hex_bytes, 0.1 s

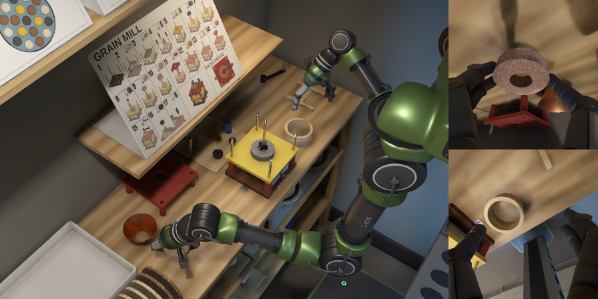R 309 1287 1326, -1 100 0, 91 1 40, 110, tips 0 -64 146, 12 63 147, -12 63 147. L -120 1372 824, -8 94 33, -98 0 -22, 67, tips 0 40 145, 12 -44 146, -12 -44 146. Base. Camera 1427, 1 76 65, 100 -1 0

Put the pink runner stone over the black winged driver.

80080080080080080021380080080080080080080080080072A74478480D80083496D800800800800800800800800800800800800
